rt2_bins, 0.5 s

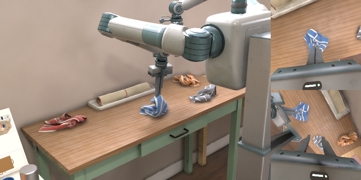R 554 -160 1168, -1 0 -100, 71 -71 0, 51. L 507 40 988, 18 -1 -98, -18 -98 -3, 4. Base. Camera -717 1181 1622, 73 -59 -34, -64 -77 -4

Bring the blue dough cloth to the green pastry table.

0 128 128 128 128 128 128 153 77 128 83 128 128 128 251 128 128 128
